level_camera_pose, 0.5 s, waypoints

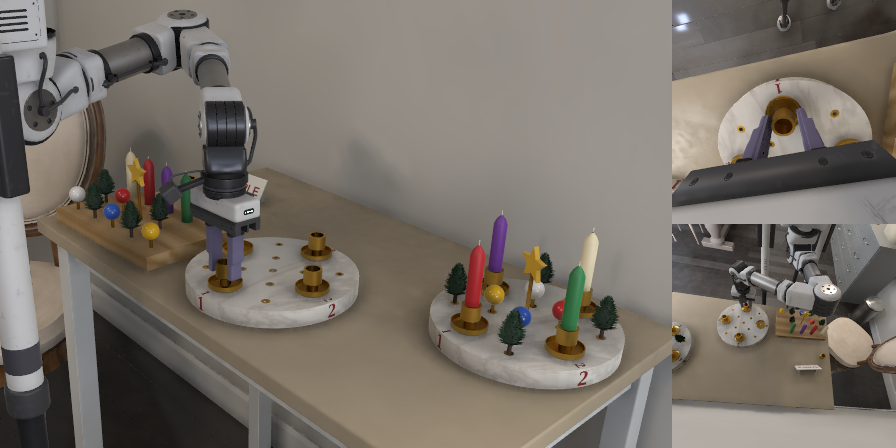R -146 511 1090, 0 100 -1, -71 1 70, 36. Base. Camera 575, 2 37 93, 100 -5 0
R464628522500600499429501570036 B500500500

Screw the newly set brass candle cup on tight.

R463628523500600499406500465036
